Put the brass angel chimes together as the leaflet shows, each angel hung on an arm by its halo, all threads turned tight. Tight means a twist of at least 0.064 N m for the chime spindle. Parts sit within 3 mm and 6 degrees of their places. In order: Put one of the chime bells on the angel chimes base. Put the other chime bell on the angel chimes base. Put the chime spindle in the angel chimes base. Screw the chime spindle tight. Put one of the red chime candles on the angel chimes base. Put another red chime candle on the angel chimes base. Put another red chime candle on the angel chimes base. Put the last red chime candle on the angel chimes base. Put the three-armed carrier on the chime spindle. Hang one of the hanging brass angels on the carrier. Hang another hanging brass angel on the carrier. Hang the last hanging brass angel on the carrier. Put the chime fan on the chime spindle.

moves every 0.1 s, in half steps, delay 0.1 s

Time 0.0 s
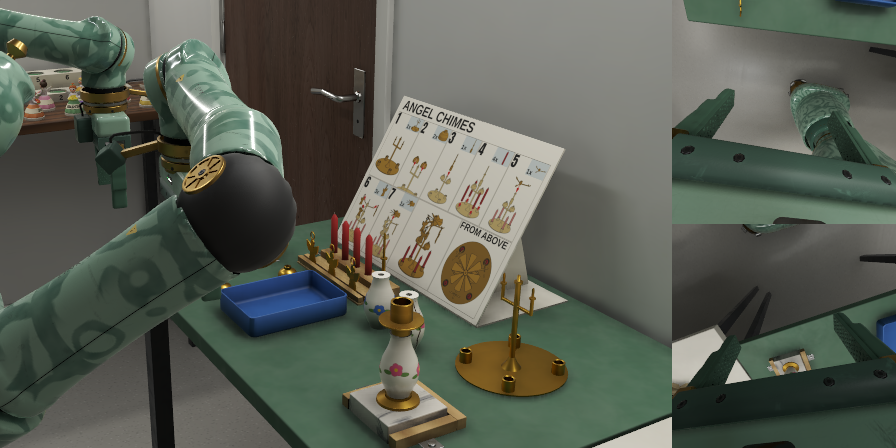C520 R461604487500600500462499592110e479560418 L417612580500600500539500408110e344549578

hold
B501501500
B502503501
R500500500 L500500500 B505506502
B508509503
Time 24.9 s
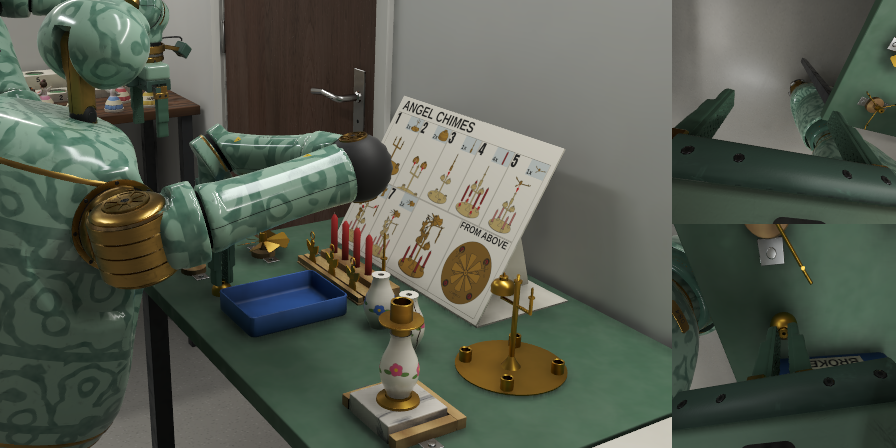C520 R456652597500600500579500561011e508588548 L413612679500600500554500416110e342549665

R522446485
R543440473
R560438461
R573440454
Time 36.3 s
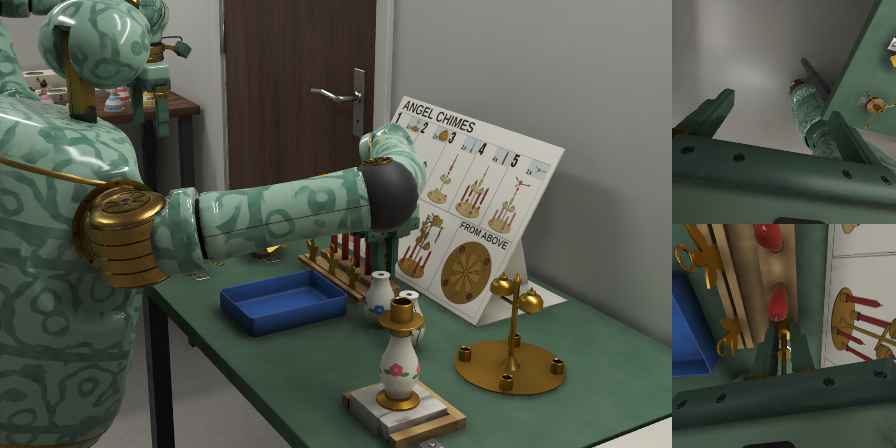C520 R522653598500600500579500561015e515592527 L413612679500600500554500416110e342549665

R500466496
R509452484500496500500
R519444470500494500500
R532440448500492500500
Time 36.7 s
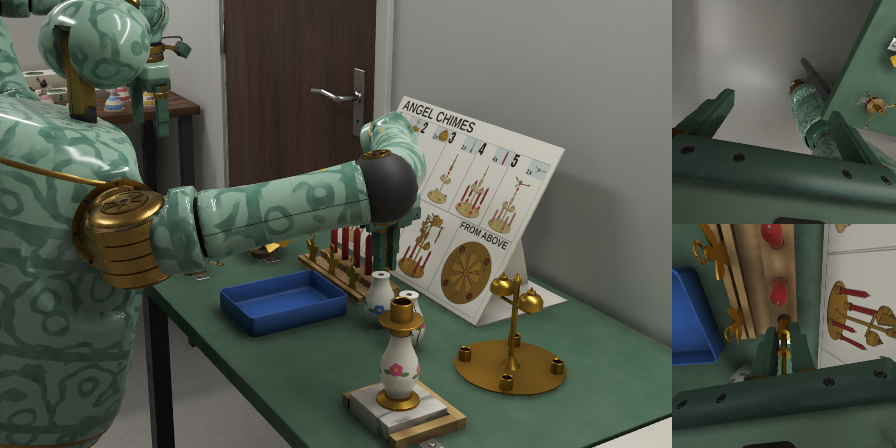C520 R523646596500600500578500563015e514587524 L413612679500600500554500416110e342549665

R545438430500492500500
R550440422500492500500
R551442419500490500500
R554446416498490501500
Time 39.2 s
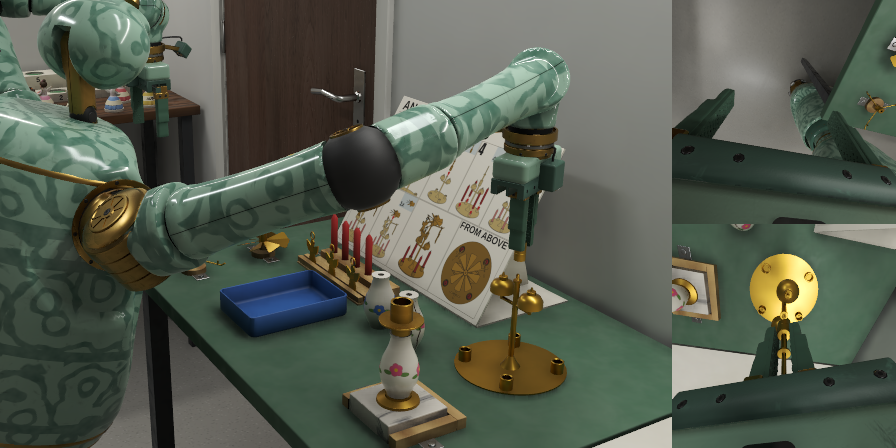C520 R563613535500600500561500580015e506573492 L413612679500600500554500416110e342549665

R498508501
R500508500
R500508500
R497510499
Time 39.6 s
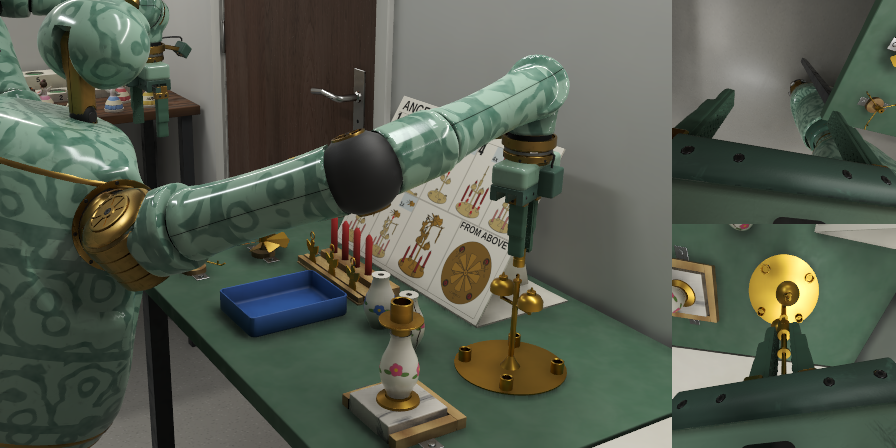C520 R563616535500600500561500579015e506574492 L413612679500600500554500416110e342549665

R497510499
R499508498
R500508500
R498510501
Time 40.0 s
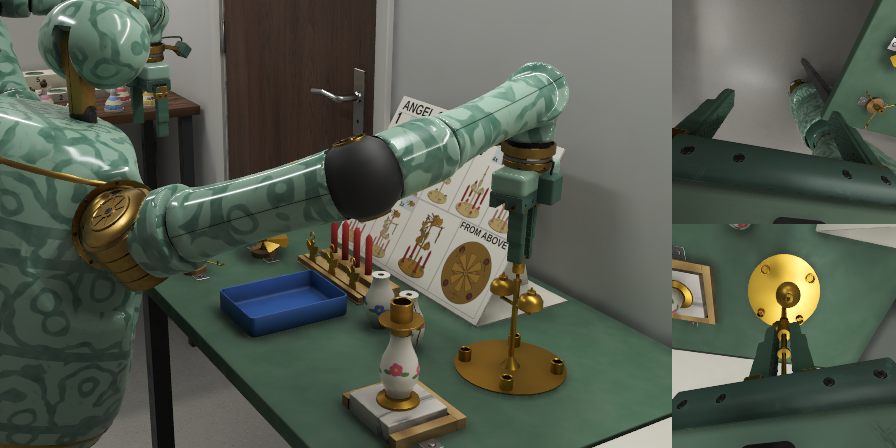C520 R563618535500600500561500579015e507575491 L413612679500600500554500416110e342549665

R498510501
R500508500
R500508500
hold
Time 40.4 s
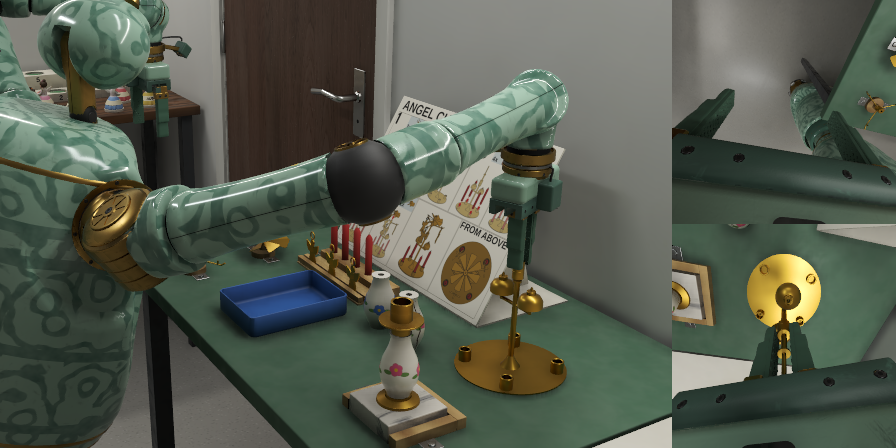C520 R563620535500600500561500579015e507576490 L413612679500600500554500416110e342549665

R500500500
hold
hold
hold
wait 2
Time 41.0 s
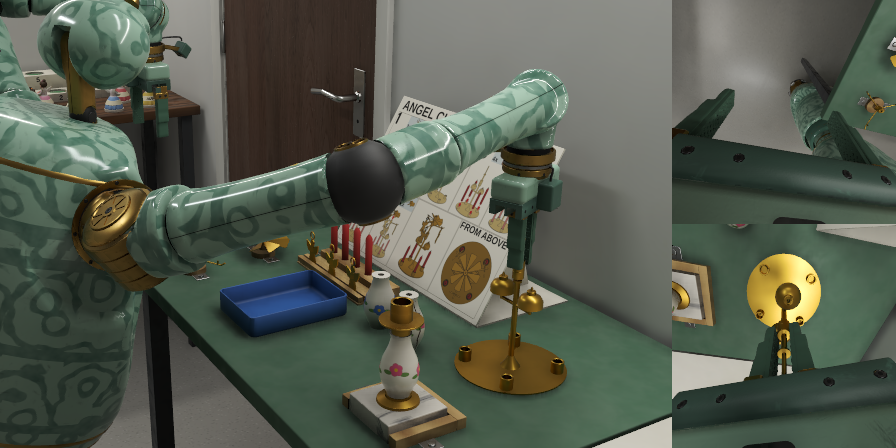C520 R563620535500600500561500579015e507576491 L413612679500600500554500416110e342549665

R497500499500506500500
R497500499500544500500
R497500499501584502500
R498500501500604500500
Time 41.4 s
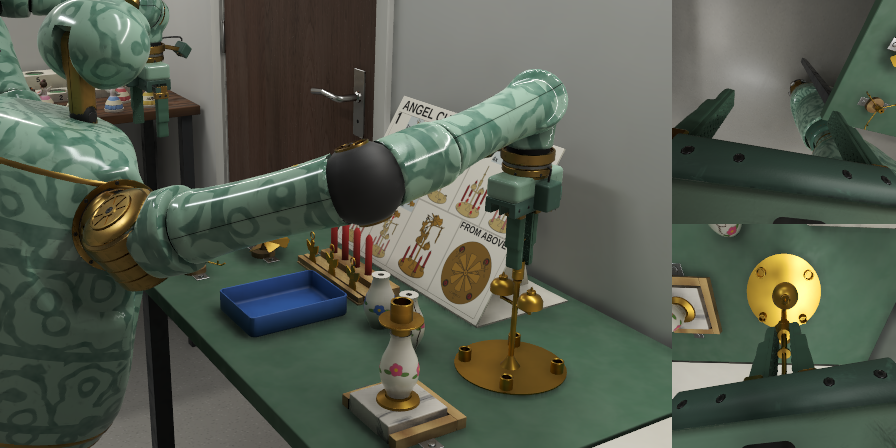C520 R563620535500600500583500556015e507577490 L413612679500600500554500416110e342549665

R498500501500606500500
R500500500502606499500
R500500500502606499500
R500500500500608500500
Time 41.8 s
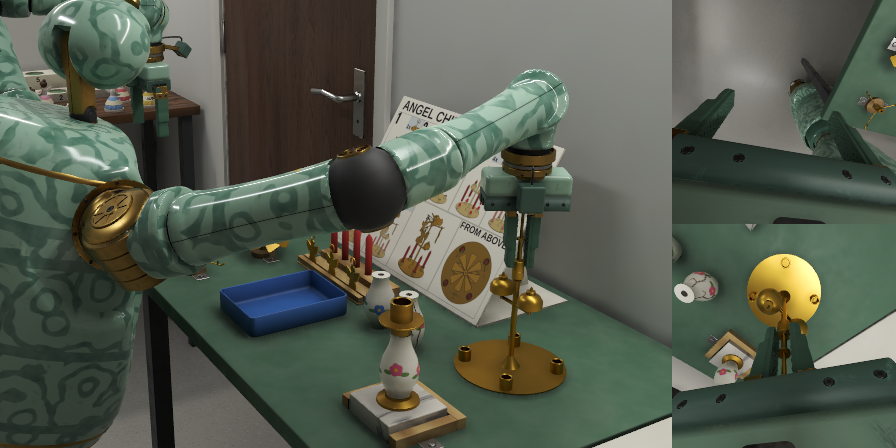C520 R563620535500600500599500489015e508578490 L413612679500600500554500416110e342549665

R500500500500606500500
R500500500500606500500
R500500500499608498500
R500500500499606498500
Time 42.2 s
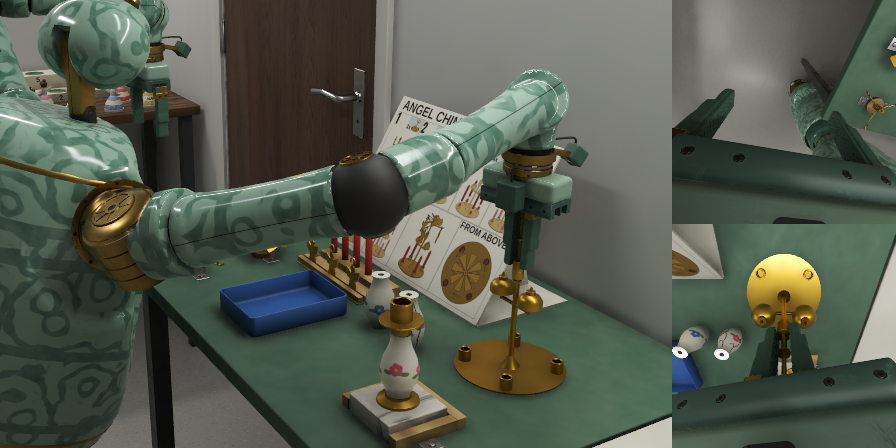C520 R563620535500600500553500415015e508580490 L413612679500600500554500416110e342549665

R500500500502606499500
R500500500502608499500
R499500498500608500500
R499500498500606500500
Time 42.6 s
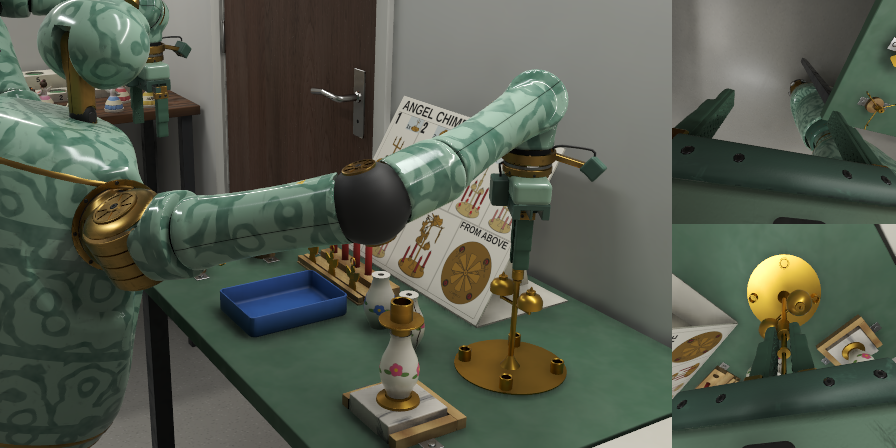C520 R563620535500600500475500403015e509583490 L413612679500600500554500416110e342549665

R500500500500608500500
R500500500500608500500
R500500500500606500500
R497500499500606500500
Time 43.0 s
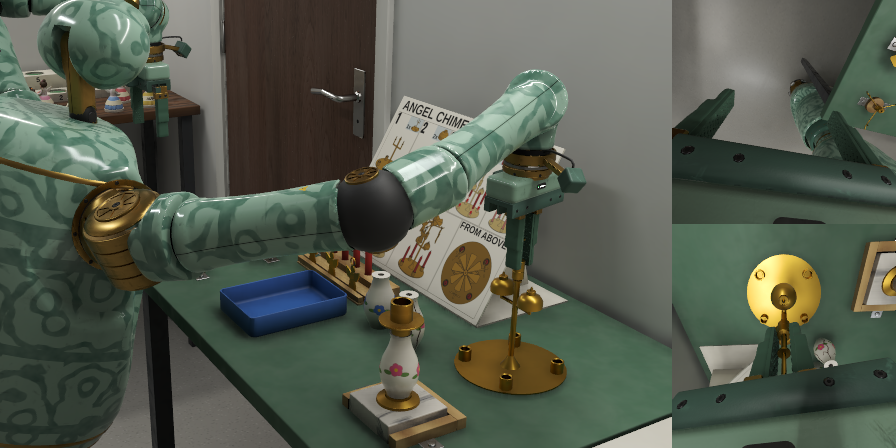C520 R563620535500600500418500442015e510584490 L413612679500600500554500416110e342549665

R497500499500606500500
R497500499500608500500
R498500501500606500500
R500500500500606500500e500506500
